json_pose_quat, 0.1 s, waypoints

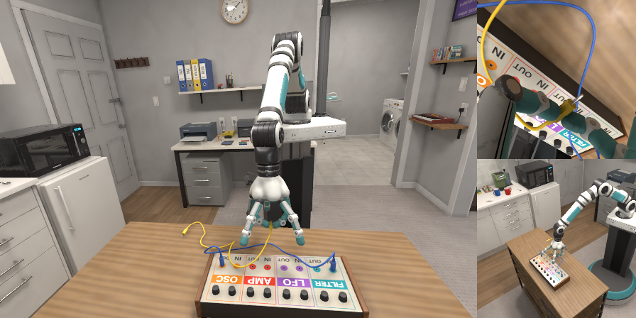R 666 -284 122, 19 -4 -98, 44 90 5, 68, tips 0 -8 131, 112 -36 129, 7 11 133, -62 85 135, -111 -36 130. Base. Camera 1172 -397 505, -94 7 -33, 10 99 -7
{"arm": {"position": [0.666, -0.284, 0.122], "rotation": [0.097, 0.226, 0.969, 0.004], "gripper": 0.068, "thumb": [0.000, -0.008, 0.131], "index": [0.112, -0.036, 0.129], "middle": [0.007, 0.011, 0.133], "ring": [-0.062, 0.085, 0.135], "little": [-0.111, -0.036, 0.130]}, "base": [0.000, 0.000, 0.000]}

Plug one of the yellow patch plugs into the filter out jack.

{"arm": {"position": [0.677, -0.282, 0.083], "rotation": [0.119, 0.245, 0.962, 0.003], "gripper": 0.055, "thumb": [0.000, 0.002, 0.120], "middle": [0.000, -0.005, 0.120], "ring": [-0.064, 0.088, 0.134], "little": [-0.112, -0.037, 0.130]}}
